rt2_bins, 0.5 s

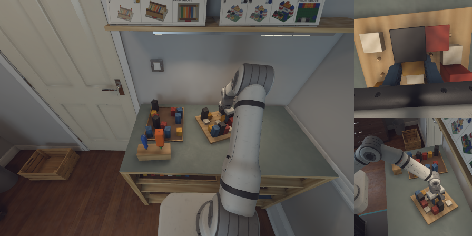R 661 -176 76, 5 -16 -99, -95 -32 0, 36. Base. Camera 4 151 755, 69 1 -72, 1 -100 0

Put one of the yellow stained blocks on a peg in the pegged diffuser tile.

0 128 129 116 128 128 128 190 128 128 128
